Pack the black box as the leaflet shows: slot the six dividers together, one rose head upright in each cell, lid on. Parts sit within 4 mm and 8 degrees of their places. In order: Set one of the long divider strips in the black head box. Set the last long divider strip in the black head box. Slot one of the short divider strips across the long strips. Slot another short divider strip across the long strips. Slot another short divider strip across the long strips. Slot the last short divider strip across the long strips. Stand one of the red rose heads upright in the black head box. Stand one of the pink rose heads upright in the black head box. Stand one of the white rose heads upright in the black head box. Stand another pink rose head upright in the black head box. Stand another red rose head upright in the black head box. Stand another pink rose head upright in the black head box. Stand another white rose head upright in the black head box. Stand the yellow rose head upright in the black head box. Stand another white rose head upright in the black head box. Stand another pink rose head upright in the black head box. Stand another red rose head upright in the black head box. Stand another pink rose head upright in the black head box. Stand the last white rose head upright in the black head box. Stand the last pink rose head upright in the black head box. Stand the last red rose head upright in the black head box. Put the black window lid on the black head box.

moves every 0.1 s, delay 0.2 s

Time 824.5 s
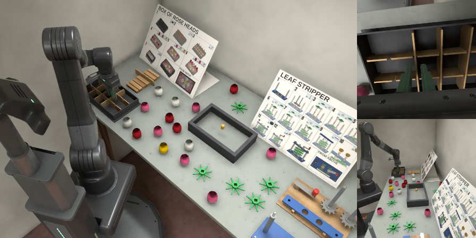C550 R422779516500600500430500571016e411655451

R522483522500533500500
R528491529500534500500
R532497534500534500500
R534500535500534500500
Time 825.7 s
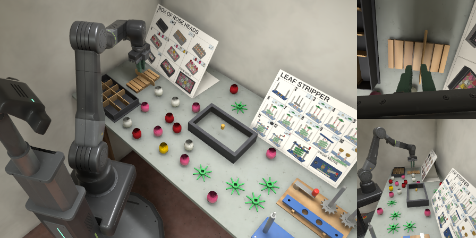C550 R456770551500600499560501580016e425667476

hold
hold
hold
R499505500
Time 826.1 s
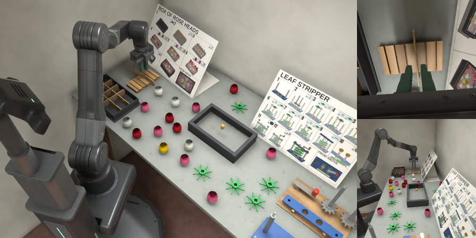C550 R458772552500600500570500571016e426668478

R499511500
R500516499
R500517499
R500516499
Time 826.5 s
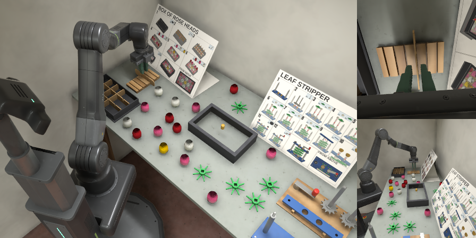C550 R457775553500600500570500571016e426669479

R500513499
R500508499
R500504499500500500484
R500502499
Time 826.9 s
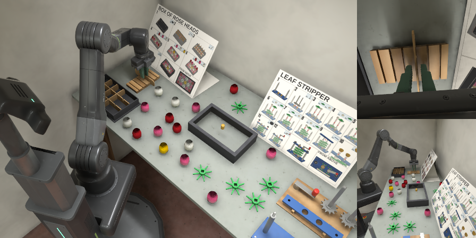C550 R457782553500600500570500571016e427671482

hold
hold
hold
hold
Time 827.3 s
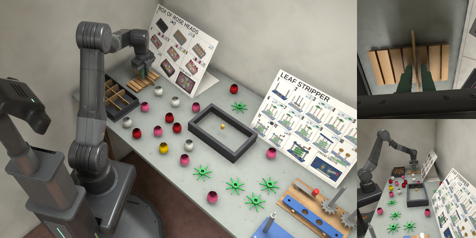C550 R458783553500600500570500571016e427671483

R499498499
R499492499
R500485499
R500477499
R499473499500498500500
